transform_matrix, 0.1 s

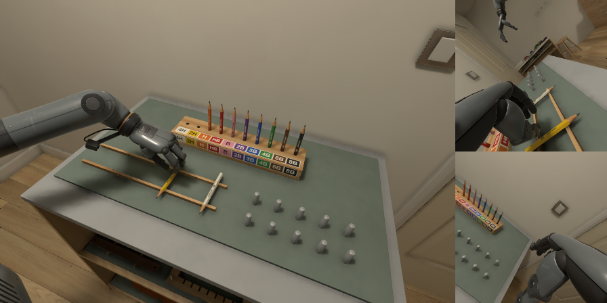R 564 -279 333, 0 1 -100, 92 38 0, 96, tips 17 -13 122, 29 106 123, 6 107 125, -18 107 121. L 451 262 81, 23 -22 -95, -37 88 -29, 19, tips 17 -29 123, 25 -65 124, 6 -65 125, -13 -41 66. Base. Camera 209 -131 562, 56 46 -69, 66 -75 4
right matrix: -0.383 0.924 0.001 0.564 0.924 0.383 0.006 -0.279 0.005 0.003 -1.000 0.333; gripper: 0.096; thumb: 0.017 -0.013 0.122; index: 0.029 0.106 0.123; middle: 0.006 0.107 0.125; ring: -0.018 0.107 0.121
left matrix: -0.902 -0.368 0.227 0.451 -0.415 0.883 -0.219 0.262 -0.120 -0.292 -0.949 0.081; gripper: 0.019; thumb: 0.017 -0.029 0.123; index: 0.025 -0.065 0.124; middle: 0.006 -0.065 0.125; ring: -0.013 -0.041 0.066
base: 0.000 0.000 0.000

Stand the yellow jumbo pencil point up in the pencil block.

right matrix: -0.382 0.924 0.001 0.565 0.924 0.382 0.006 -0.279 0.005 0.003 -1.000 0.332
left matrix: -0.912 -0.330 0.244 0.440 -0.378 0.907 -0.186 0.257 -0.160 -0.261 -0.952 0.077; thumb: 0.017 -0.028 0.123; index: 0.026 -0.065 0.124
